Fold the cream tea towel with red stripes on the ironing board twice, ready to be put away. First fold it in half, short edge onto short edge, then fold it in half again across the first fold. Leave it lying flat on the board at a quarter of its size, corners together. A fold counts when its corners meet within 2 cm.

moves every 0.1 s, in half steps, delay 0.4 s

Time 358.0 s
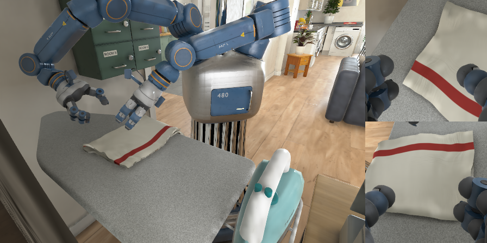C527 R427558402576561478454527416060t500458616i515540618m485541618e448482428 L463557382433573483499523597059t500542616i515460618m485459617e568500420

hold
L499500502
hold
hold
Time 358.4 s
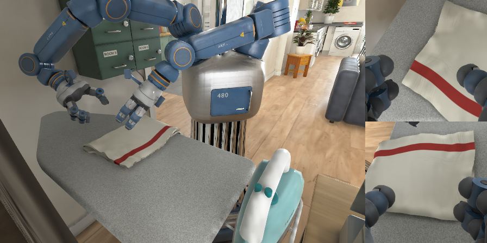C527 R427558402576561478454527416060t500458616i515540618m485541618e448482428 L463557382433573483499522597059t500542616i515460618m485459617e568500420

hold
R518506524487500509500 L517490521491508502500
R540512549474500518500 L534482543482516503500
R557502564469498520500 L550484558478520504500
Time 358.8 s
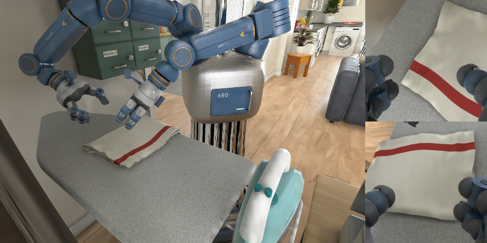C527 R427558402576561478454528416060t500458616i515540618m485541618e448482428 L463557382433573483499522597059t500542616i515460618m485459617e568500420

R559494569469498520500 L554494567479520502500e560456494
R559498571469498520500 L554508572481520501500e562480495
R559508571471498521500 L554518574480520503500e571514493
R561516571471498521500 L554526572479522502500e573538494
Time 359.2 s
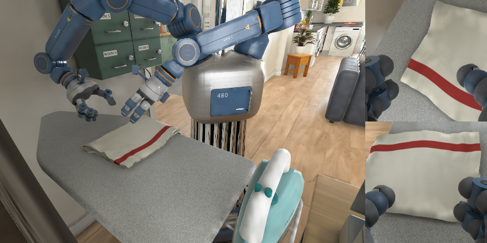C527 R434560411570564469452509413060t500458616i515540618m485541618e451472429 L469555390431569482508533594059t500542616i515460618m485459617e577492419

R561524569469498520500 L553532569479522502500
R556536566469498520500 L548542566479520502500
R551546562469498520500 L543550560480520503500
R547552555471498521500 L539556553480522503500
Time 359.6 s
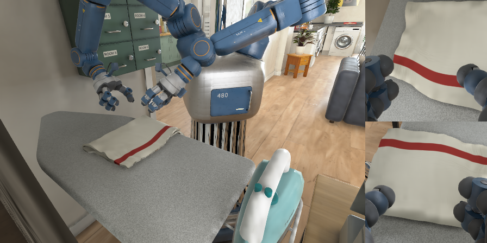C527 R447561426561565454454482413060t500458616i515540618m485541618e452461435 L481558406427566482521547585059t500542616i515460618m485459617e592493418

R541554547471498523500e450582515 L535562545479522502500
R531558536469498522500 L524564534479520502500e535588522
R520560524469498520500 L510564524480520503500e527596529
R507556512469498520500 L499560510480520503500e512574524
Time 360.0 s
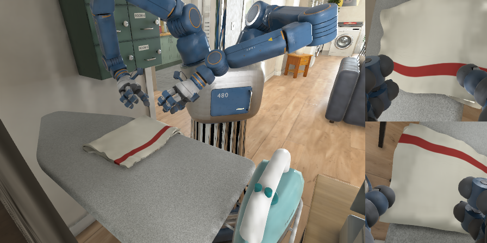C527 R458571440551561440459456420060t500458616i515540618m485541618e443469440 L490569419423562484533560573059t500542616i515460618m485459617e604509419

R501546502471498521500 L493552502480518503500e499550516
R500528500482498513500 L494530498487512501500e495526509
L498512499e499510504
hold
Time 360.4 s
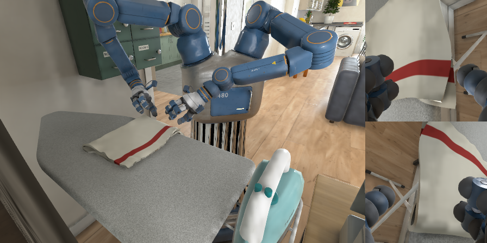C527 R463583446543552427468432433060t500458616i515540618m485541618e433490444 L493583424420558486542571557059t500542616i515460618m485459617e610527424

hold
R495500495 L499506498t500503500i500497500m500497500
R489500488 L493514494t500508500i500492500m500492500
R484500483 L487516486t500509500i500491500m500491500e490518506
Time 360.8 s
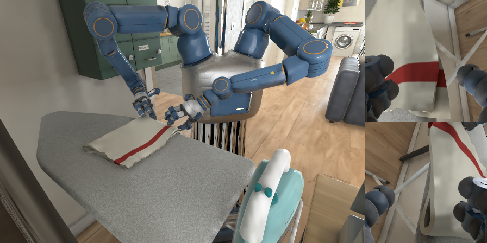C527 R463587446541549423473425439060t500458616i515540618m485541618e431496447 L492587424419557487544574550059t500542616i515460618m485459617e609530426

R483500479 L483514479e485514502
R483498479 L480508474e479498494
R485498479 L479502471e474486488
R487496482 L482496474e476482489
